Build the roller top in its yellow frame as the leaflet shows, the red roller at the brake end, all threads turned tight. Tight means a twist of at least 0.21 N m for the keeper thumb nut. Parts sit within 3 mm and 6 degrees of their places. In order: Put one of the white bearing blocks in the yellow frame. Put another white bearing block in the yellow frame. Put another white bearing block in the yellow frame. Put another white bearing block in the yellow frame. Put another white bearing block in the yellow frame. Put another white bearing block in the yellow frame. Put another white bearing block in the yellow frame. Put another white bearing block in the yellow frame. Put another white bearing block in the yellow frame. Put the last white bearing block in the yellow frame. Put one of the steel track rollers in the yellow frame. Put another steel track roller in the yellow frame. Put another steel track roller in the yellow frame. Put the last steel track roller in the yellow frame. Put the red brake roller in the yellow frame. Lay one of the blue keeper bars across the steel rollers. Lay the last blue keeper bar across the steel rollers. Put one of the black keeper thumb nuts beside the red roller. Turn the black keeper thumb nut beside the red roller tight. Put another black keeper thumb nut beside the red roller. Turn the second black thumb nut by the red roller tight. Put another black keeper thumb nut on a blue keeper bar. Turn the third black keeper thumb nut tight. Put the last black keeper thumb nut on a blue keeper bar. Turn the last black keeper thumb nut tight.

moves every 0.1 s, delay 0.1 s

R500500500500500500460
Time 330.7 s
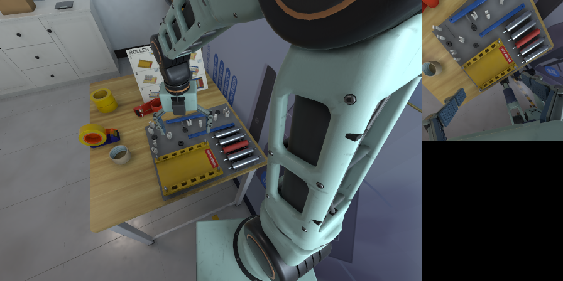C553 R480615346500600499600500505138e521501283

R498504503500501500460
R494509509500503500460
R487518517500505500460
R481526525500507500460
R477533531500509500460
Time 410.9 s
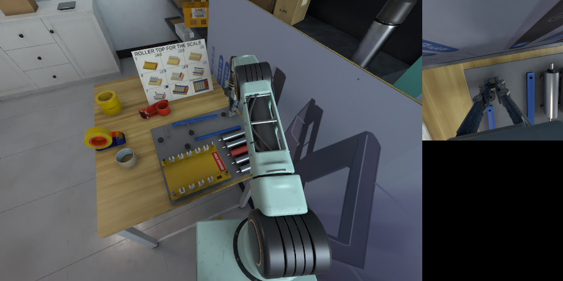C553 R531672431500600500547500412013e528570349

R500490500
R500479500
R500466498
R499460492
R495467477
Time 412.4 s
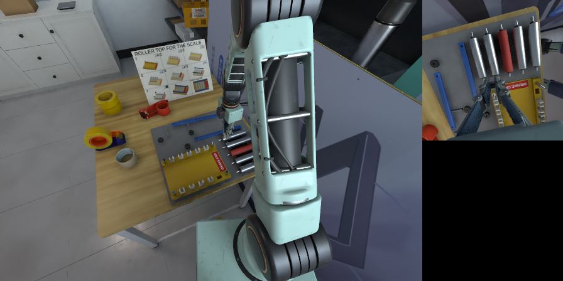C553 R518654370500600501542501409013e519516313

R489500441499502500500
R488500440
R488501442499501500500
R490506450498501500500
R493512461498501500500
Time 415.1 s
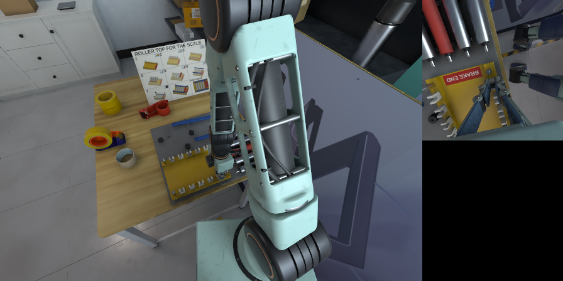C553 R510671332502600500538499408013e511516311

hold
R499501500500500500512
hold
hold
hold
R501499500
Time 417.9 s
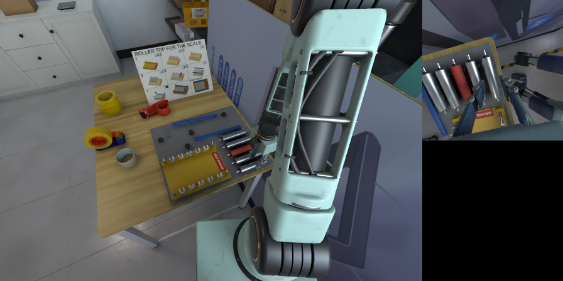C553 R550664346500600500538500408040e537514312

R500506500
R500513501
R500518501
R500518501
R500515500
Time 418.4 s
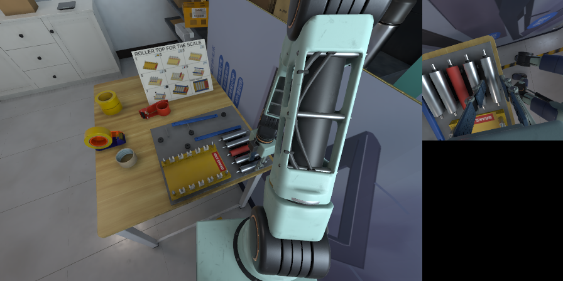C553 R550671347500600500538500408040e539518318

R500510500500500500494
R499504501
R499501502500500500482
hold
hold
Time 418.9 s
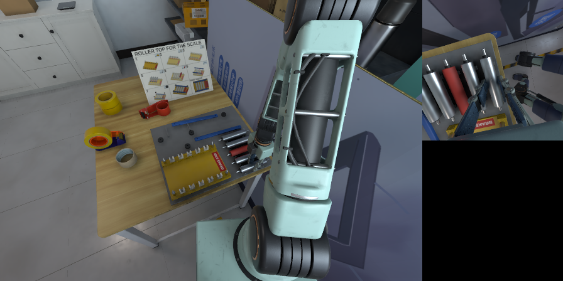C553 R549673347500600499538499408029e539520321

hold
R500499500
R500491500
R500480500
R499466500
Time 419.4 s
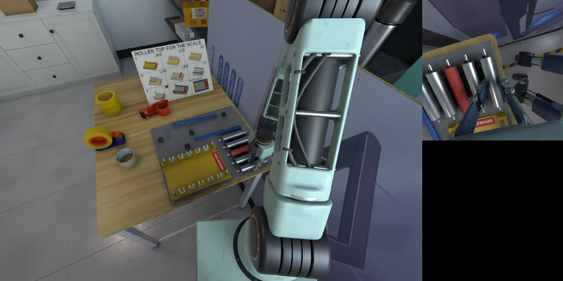C553 R549669347500600500538500408029e538518317

R495458500500498500500e491474464
R481465498500490500500e489479466
R465479495500481499500e484486475
R451490493501474499500e481491483
R444496492501471500500
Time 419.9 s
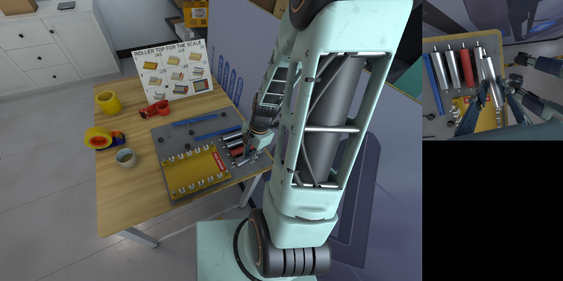C553 R535654345501600501561500420029e531508301

R442500492501469500500
R441500491501469500500
R441500491501469501500
R441499491501469501500
R442500492501470500500
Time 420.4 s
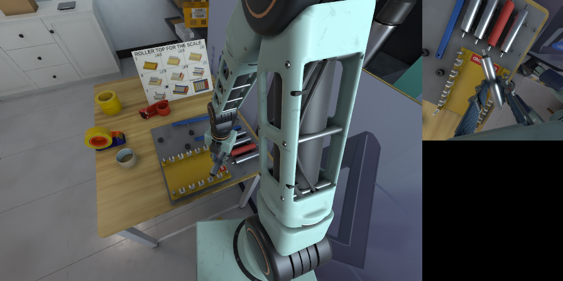C553 R506654341501600504593500463029e521507299

R442500492501470500500
R442500491501469501500
R442500491501469501500
R448503492501473500500
R457507494501478500500
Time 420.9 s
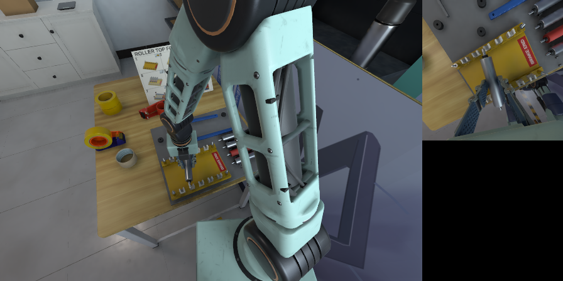C553 R472655336499600506597499524029e507511299

R473514496501486501500
R486519498501492501500
R496518499500497501500
R500513499
R501506500
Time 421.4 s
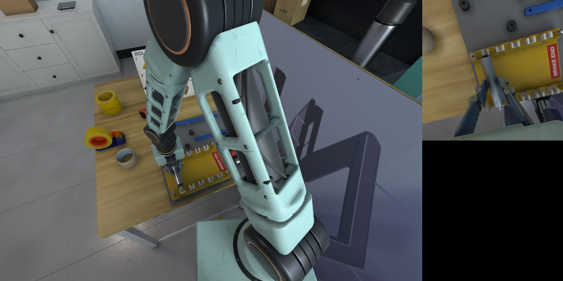C553 R464663335498600506592500538029e499517304

hold
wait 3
R500500500
R499502501
R499503501
R499504500
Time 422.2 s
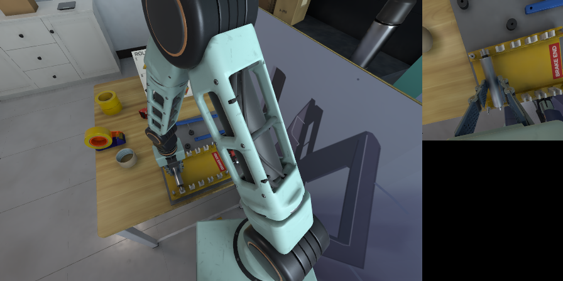C553 R464664335498600506592500538029e498517304

R500504499
R501504498
R501504498
R501504499499500499500
R500504500498500499500
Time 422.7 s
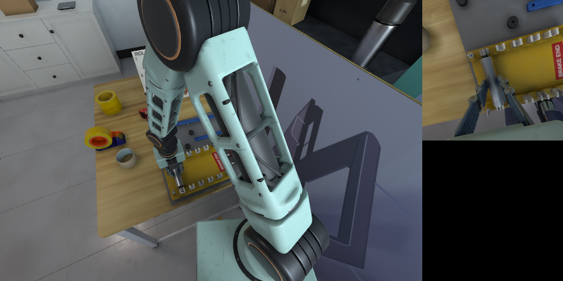C553 R464667334498600506592500538029e496519305

R499504501496500499500
R499504501496500499500
R500504501497500499500
R500502501
hold
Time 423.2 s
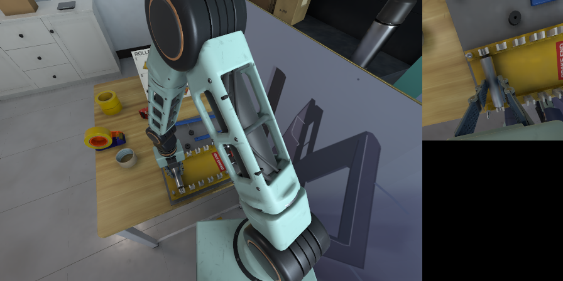C553 R464669335500600500592500538029e497522310

hold
R500501500500500500510
R500501500500500500507
hold
hold
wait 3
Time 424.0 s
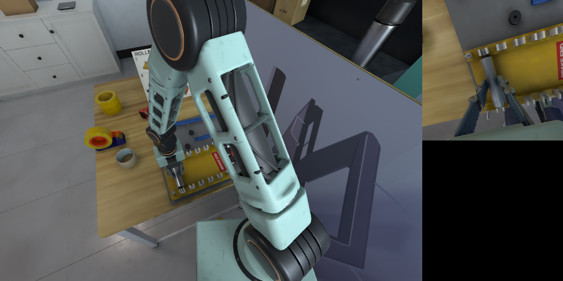C553 R464669335500600500592500538036e497522310

hold
R500494500
R500485500
R510480503500505500505
R526482508500515500500
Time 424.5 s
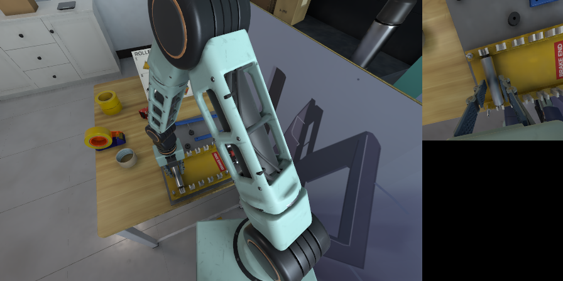C553 R464665335500600501593500537036e500518307

R543489513500524500500
R553496516500530500500
R559499517500532499500
R560499517500533499500
R559500517500533500500
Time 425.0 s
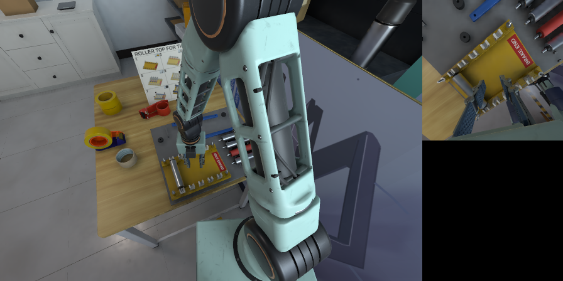C553 R491661342500600501599500488041e513513307

R560500517500534500500
R560500517500533499500
R560500517500533499500
R558500517500532499500
R556500516500531499500
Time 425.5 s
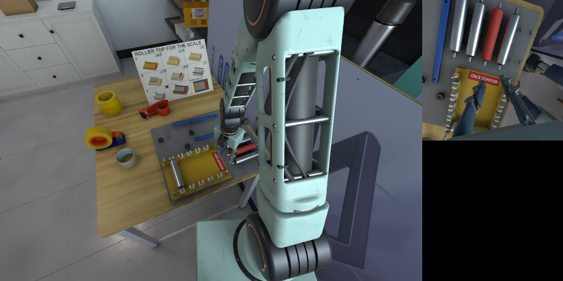C553 R524661352500600500572500431041e527514311

R549500513500527499500
R539501511500521499500
R526505507500514499500
R512508504500507499500
R504508501
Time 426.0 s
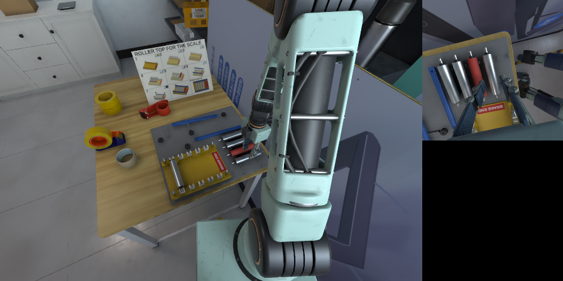C553 R545662358500600499539499408041e533517316

hold
R500501500501500500500
hold
R500500500500500500500
hold
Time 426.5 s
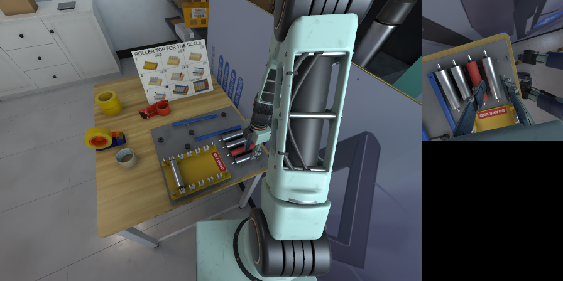C553 R545664358500600500538500407041e534517317

hold
R499506500
R499513500500499500500
R499518500
R500518499
R500515499
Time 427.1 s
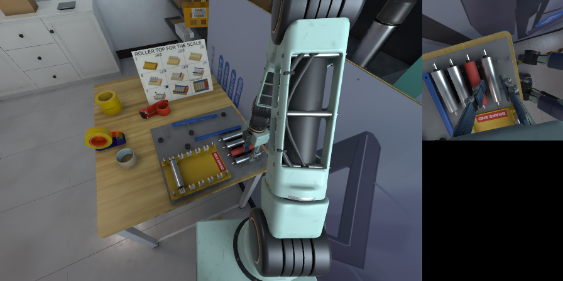C553 R545669358500600500539499408041e534520320

R500510500500500500493
R500504501
R499501502500500500480
hold
hold
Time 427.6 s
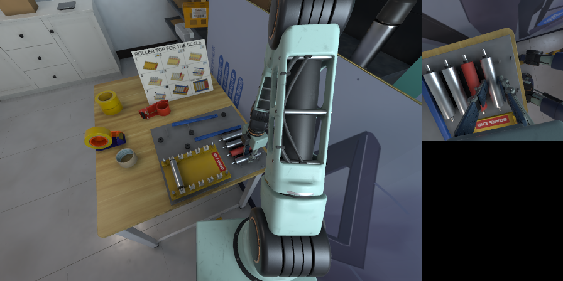C553 R545673358501600499539499408030e535523324

hold
R500498500
R500489500
R499477500e502485483
R497463500501498501500e501476471
